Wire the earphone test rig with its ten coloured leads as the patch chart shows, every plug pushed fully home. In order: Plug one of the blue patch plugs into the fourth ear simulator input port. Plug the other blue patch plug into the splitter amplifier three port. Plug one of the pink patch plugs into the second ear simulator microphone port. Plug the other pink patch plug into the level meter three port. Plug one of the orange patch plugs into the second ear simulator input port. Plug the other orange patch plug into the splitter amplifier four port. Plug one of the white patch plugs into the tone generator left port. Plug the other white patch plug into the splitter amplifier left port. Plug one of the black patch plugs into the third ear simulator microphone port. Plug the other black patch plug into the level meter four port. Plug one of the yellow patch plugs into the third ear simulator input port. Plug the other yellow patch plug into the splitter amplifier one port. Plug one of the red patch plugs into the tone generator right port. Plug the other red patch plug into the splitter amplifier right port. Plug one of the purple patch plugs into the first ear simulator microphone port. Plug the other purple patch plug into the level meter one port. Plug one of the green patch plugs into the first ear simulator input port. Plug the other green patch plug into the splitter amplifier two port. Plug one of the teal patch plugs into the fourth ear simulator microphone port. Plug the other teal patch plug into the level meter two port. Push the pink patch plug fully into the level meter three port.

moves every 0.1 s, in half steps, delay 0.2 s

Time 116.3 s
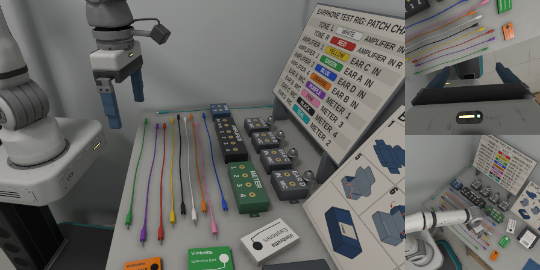C532 R461561363500600500485500401110e380470398

hold
R500504500
R500514500e500514500
R500526500e500530500
R500538500e500540500
R500548500e502542500
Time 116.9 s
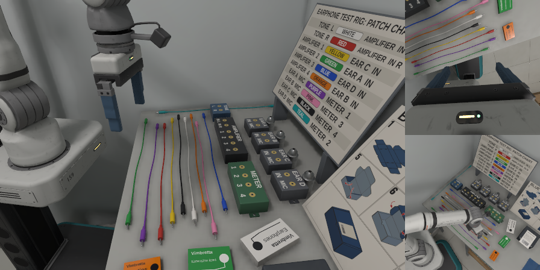C532 R461563363500600500485500401110e381471398

R500552500e504542499
R500546500e502542500
R500540500e498542500
R500542500e500542500
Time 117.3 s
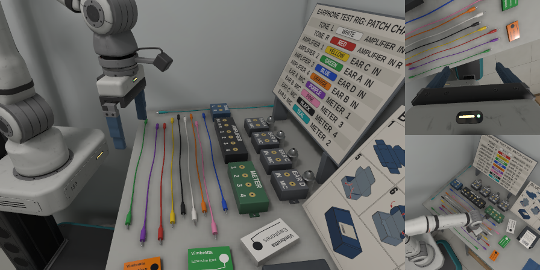C532 R461573363500600500485500401110e381480398

R500542500e500542500
R500540500e500542500
R500538500e498542500
R500542500e500542500
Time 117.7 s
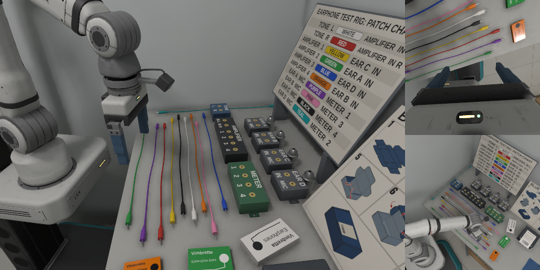C532 R461584363500600500485500401110e381492398

R500542500e500542500
R500542500e500542500
R500536500e498542500
R500526500e494540503
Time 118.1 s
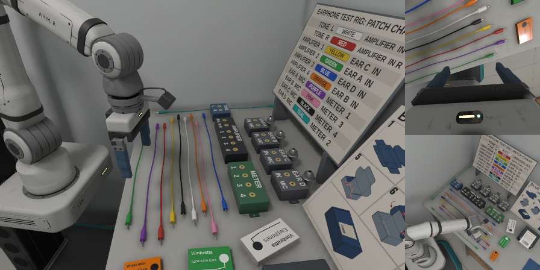C532 R461591363500600500485500401110e381498398

R500512500e496524503
hold
hold
hold
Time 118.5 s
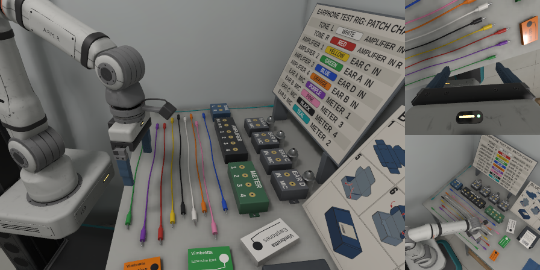C532 R462596363500600500485500401110e380506398

hold
R506502501500492502460
R514502501501484506460
R525504501500476508460
R529504503500470510460
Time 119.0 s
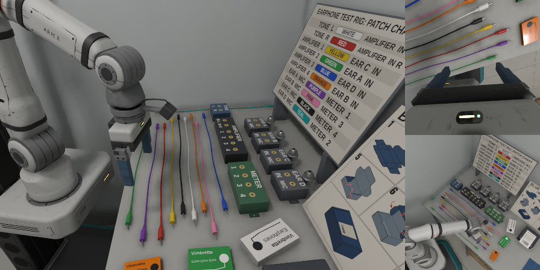C532 R462596363500600500487500401108e381506398

R531504502500466512460
R533504502500464512460
R533504504498464511460
R533504502496464511460
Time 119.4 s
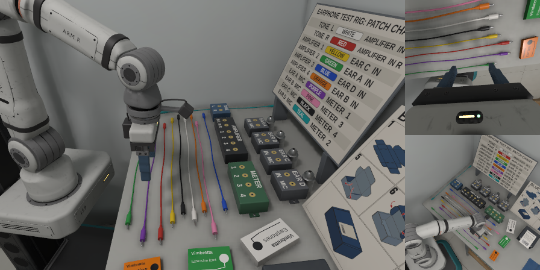C532 R468597364492600500508500400072e390507395

R533504502496466511467
R533506502496466511500
R533504504496464511500
R533504504496464511500
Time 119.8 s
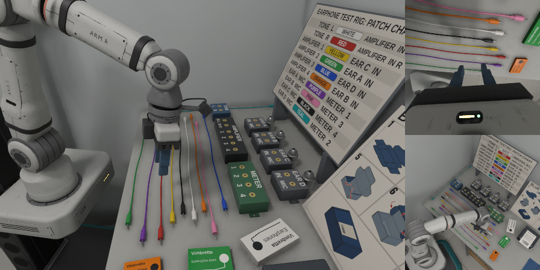C532 R476598365483598493537500407031e402509392

R533504502494464509500
R531504502492466510500
R531504504491466508500
R535504504491464508500
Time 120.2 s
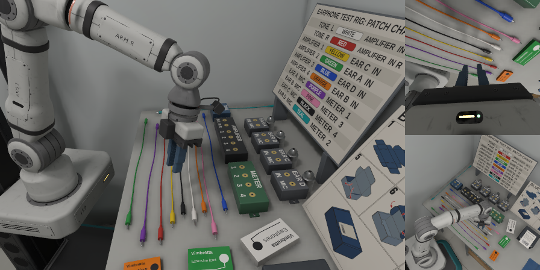C532 R482599365479597486558500419021e408511393

R533504502491464508500
R533504502491464508500
R533504502491464506500
R533504504489466506500
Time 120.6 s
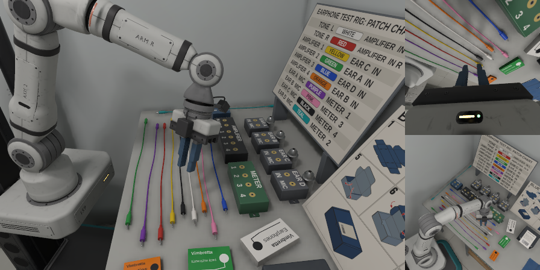C532 R489600366478594474578500437021e414514394

R533504504489466504500
R533504502489464504500
R531504502489464504500
R533504504488464502500
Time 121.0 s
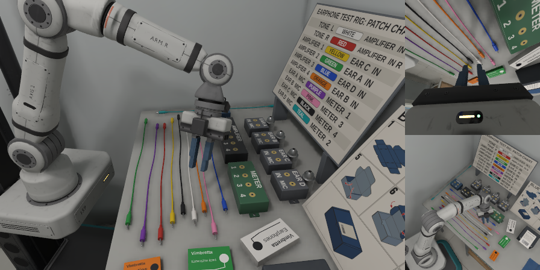C532 R497601367483591461591500459021e419516396

R533504504488464502500
R531504502488466502500
R531504502490468500500
R527502503492470500500
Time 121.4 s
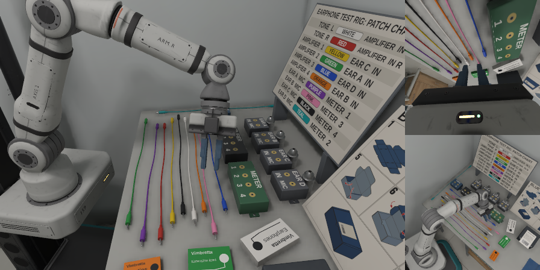C532 R504602368494586449599500489021e421517399

R521500502492476500500
R516502501494484499500
R508502500498490498500
R502500500
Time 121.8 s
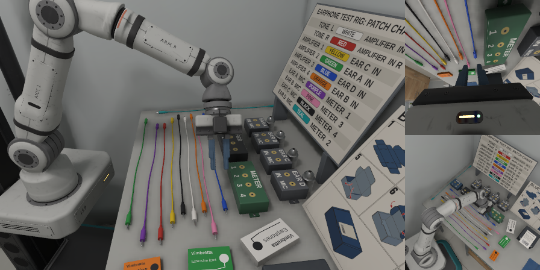C532 R510602368505582444600500509021e421517400

R500498500500500500500
hold
hold
hold
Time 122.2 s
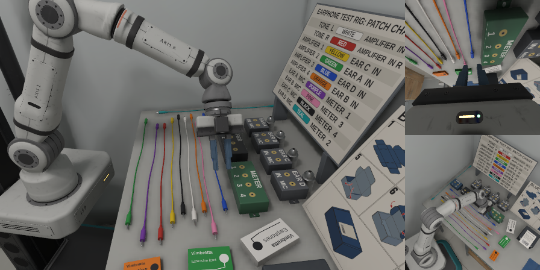C532 R511603368506582443599500511021e421517400

hold
hold
R500520490
R500542478
R502558467
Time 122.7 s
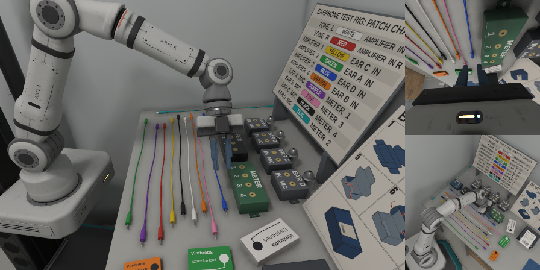C532 R511603368506582443599500511021e421517400

R503560463
R502556465
R501544471
R501532482
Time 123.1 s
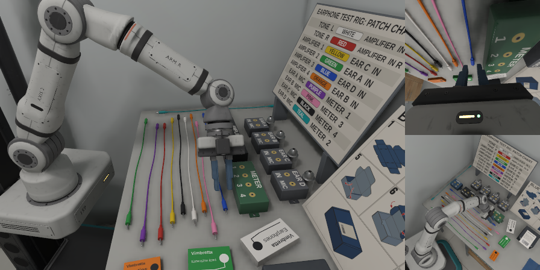C532 R511617360506582443599500511021e427520397

R502524489
R501514496
hold
R500506498500502500500
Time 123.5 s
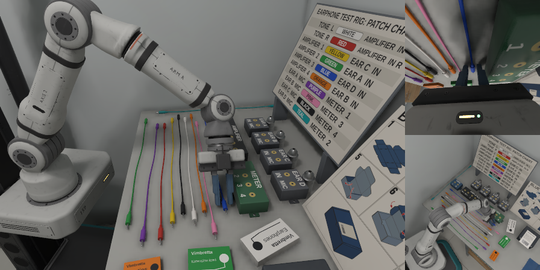C532 R511621358506582443599500511020e430522396

R500506498500502500480
hold
hold
hold
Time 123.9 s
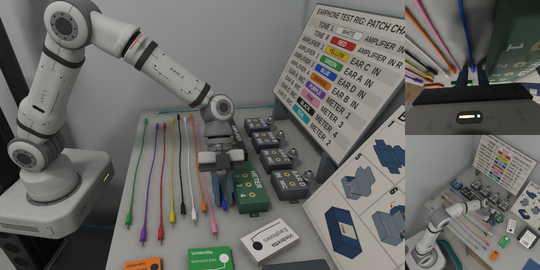C532 R511621358507582443599499510020e430522396

hold
hold
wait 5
R494490501504504501500
R490474502511510502500
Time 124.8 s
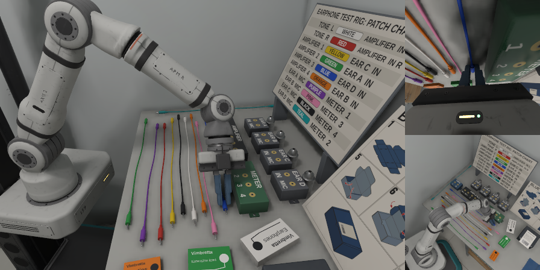C532 R511621358507582443599499510010e430522396

R490462502518516501500
R491464504525522501500
R491468504526524499500
R491470504528526499500
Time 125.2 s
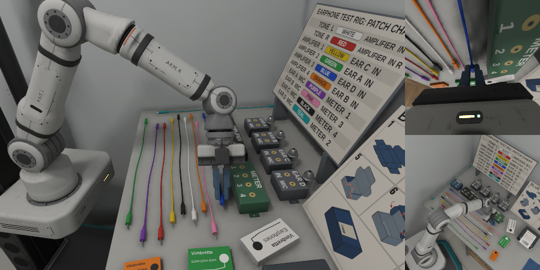C532 R509615358500588453600500499010e427520394

R489472506528526497500
R489476506528526495500
R485476507527526493500
R483476505527526493500
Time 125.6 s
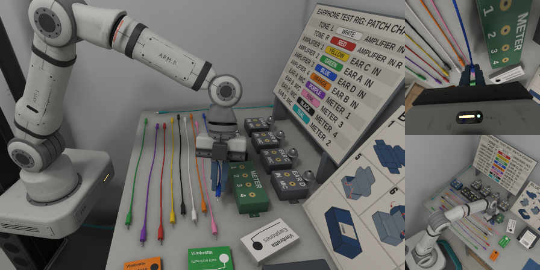C532 R507609359495596473598500480010e424519391

R481478506527524493500
R481478508527524491500
R481478510524526489500
R479478508524526487500
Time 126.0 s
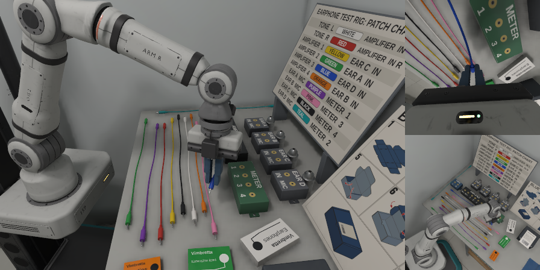C532 R504604360497600493592500462010e419516388

R479480508524526487500
R479480508524526485500
R479480510523524483500
R479480508523524483500
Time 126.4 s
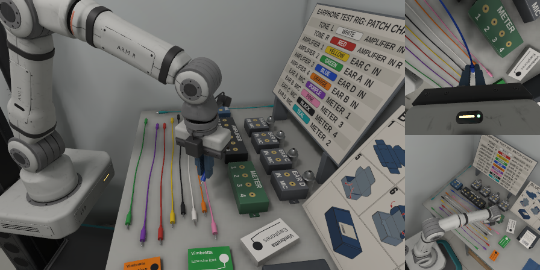C532 R500600362506599509584500446010e413514387

R479480508521526484500
R481480510519526482500
R479480510519524480500
R481480508519524480500
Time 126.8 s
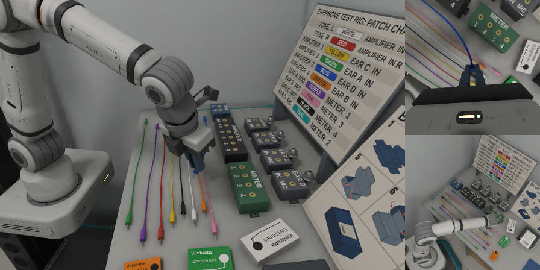C532 R495596364521595522572500431010e404511387

R483480507518526478500
R485480509516526477500
R485480509514524477500
R487482508514524477500
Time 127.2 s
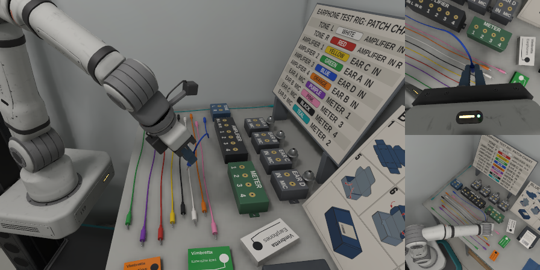C532 R491591366544585529556500417010e390507392

R491482508514526475500
R495482505512526475500
R505484505511524473500
R519484503509524474500
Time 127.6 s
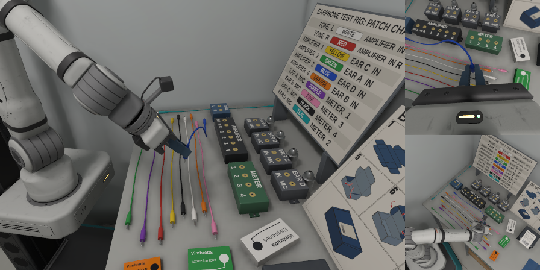C532 R489587367563573526539500408010e380506397

R541480500508524476500
R563472500505520481500
R583468499502510489500
R595466498501504496500
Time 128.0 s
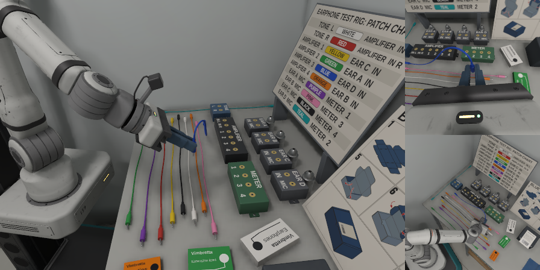C532 R497583367578560518522500403010e379506398

R600476502
R601488505500500498500
R595504509
R588518512
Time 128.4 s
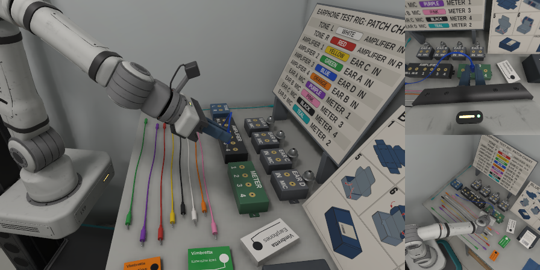C532 R518578368579558517521500402010e393507392

R582528515
R578536516
R576542516
R574544515
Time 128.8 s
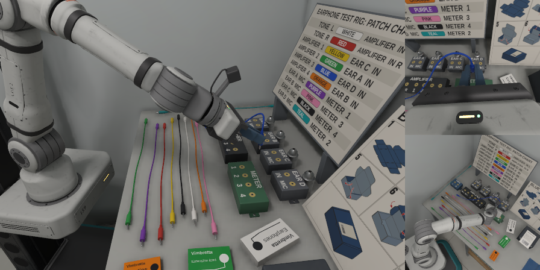C532 R534583371580558517521500402010e405511389

R563544512
R549544511
R534540508
R525534505
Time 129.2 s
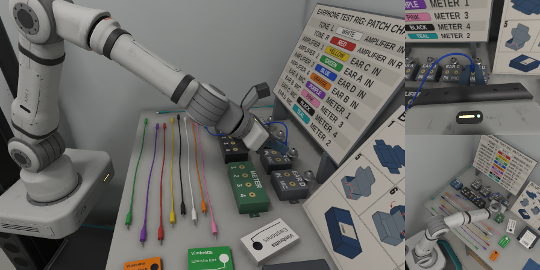C532 R550593374580558517521500402010e422518386

R513520504
hold
hold
hold
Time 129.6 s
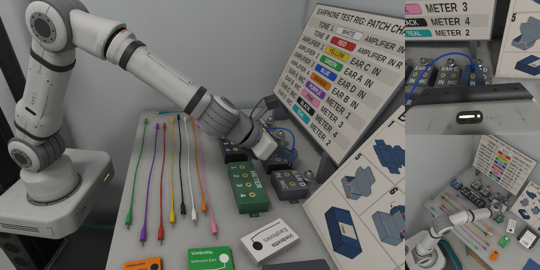C532 R554598375580558517521500402010e426521386

hold
hold
hold
hold
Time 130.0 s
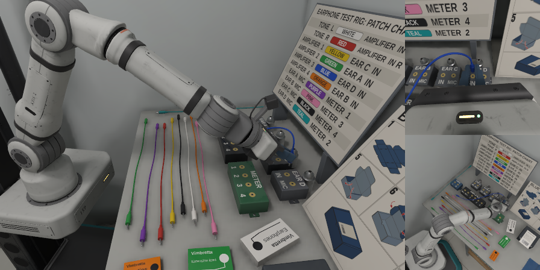C532 R554598375580558517521500402010e426521386

R503510504
R503522506
R501524506
R498518502
R500520500
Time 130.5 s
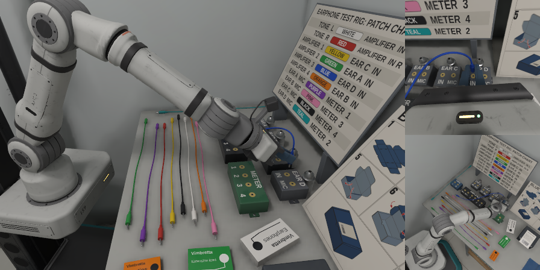C532 R554601375580558517521500402010e428522386

R500524498
R500522500
R500516500
R500510500
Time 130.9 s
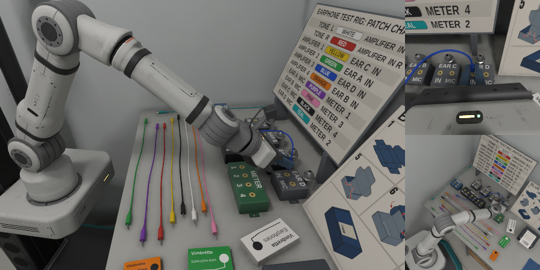C532 R554606376580558517521500402010e430523385

hold
hold
R500512500
R500518500
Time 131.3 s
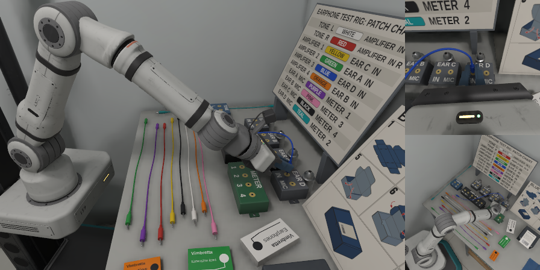C532 R554607376580558517521500402010e430523385

R500522500
R500526500500500502500
R500534500
R500536500
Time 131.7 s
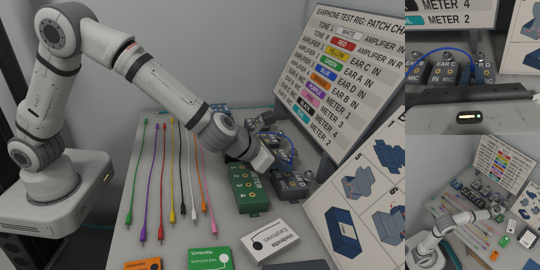C532 R554608375581557517521500402010e431524385

R502534502
hold
hold
R502514502
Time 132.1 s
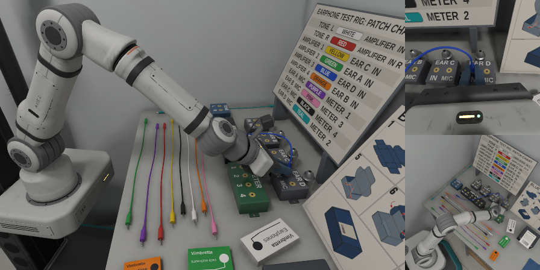C532 R554610375581556517521500402010e432524385

R502506502
R500504502
R500504502498500502510
hold
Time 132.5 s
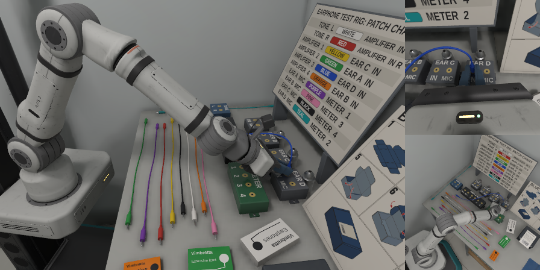C532 R554610375580557517521500402010e431524385

hold
hold
R500498500
hold
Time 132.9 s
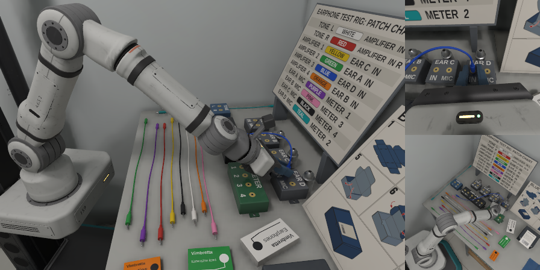C532 R554610376580558517521500402020e432524385

hold
hold
R481486495
R462474491500502502500
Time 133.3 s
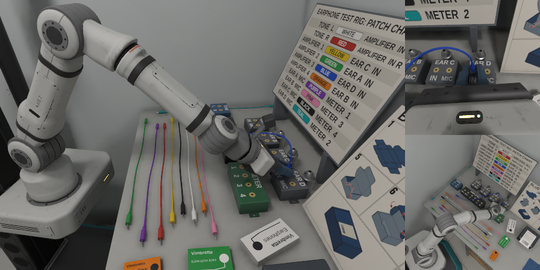C532 R554610376580558517521500402020e432524385

R451462491500508508500
R452464493499514514500
R458468494497516517500
R468474494499514514500
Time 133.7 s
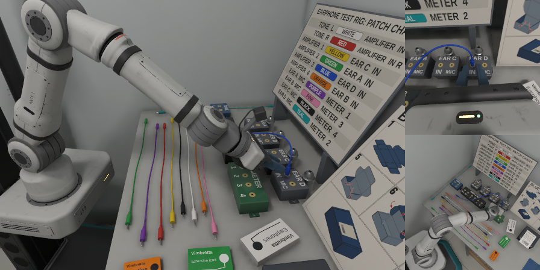C532 R546604374578561514517500401020e425520386

R474478493499514514500
R474478493499514514500
R475478495498514513500
R475480495501514514500
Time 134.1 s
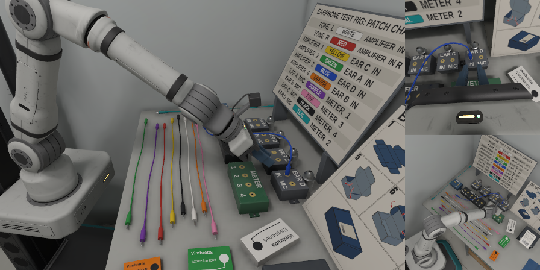C532 R539598372571570504505500400020e415514390

R475478495501514514500
R472476493501514514500
R464470493501518518500
R456462492502524524500
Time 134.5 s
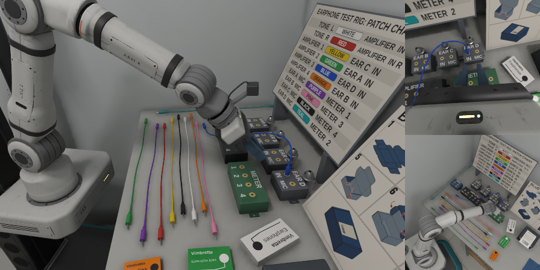C532 R534594372565576498497500400020e412513391

R453464497503528526500
R456470502505528528500
R462478513507528527500
R468484522509526525500
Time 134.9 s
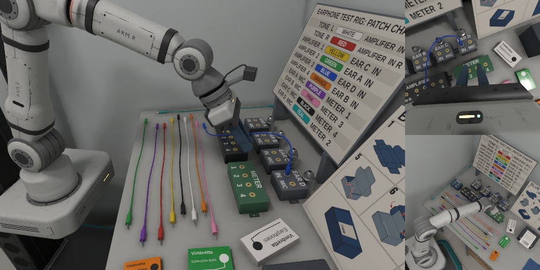C532 R525586371550586489479500402020e407511393

R471494532509526525500
R475500539509526525500
R481510550511526524500
R484516558515526524500
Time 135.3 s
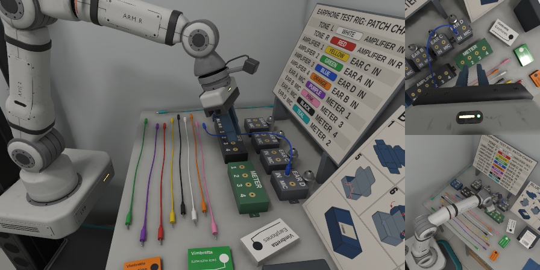C532 R518583376531594487460500408020e408511395

R487520561515526524500
R488520563514526522500
R488520565516526521500
R488520563518526519500
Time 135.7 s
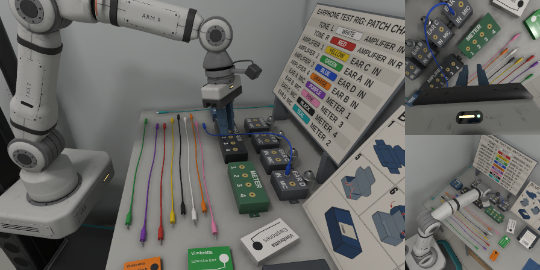C532 R514587390510599492441500419020e416514398

R489522563520526519500
R488520563520526519500
R488520563520526519500
R488520563521526516500
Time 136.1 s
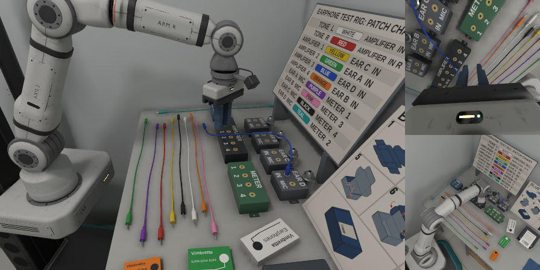C532 R512591402497600504428500431020e421516399

R488522563523526514500
R488522563523526514500
R488520563523526512500
R488520563525526512500
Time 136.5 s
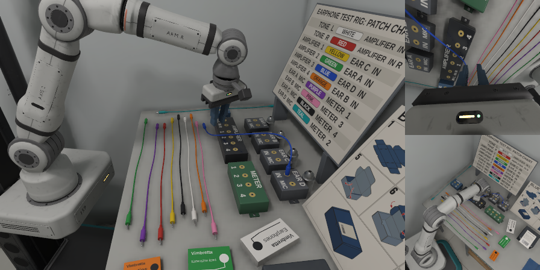C532 R509596416487597521416500446020e425519401

R488520563525526512500
R489520563524526510500
R489518561524526508500
R488516553523524506500
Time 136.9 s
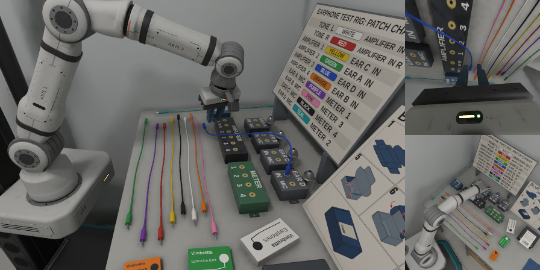C532 R506601431485589542406500466020e426519402

R491514540519518503500
R495510527513512502500
R497502515
R499500504
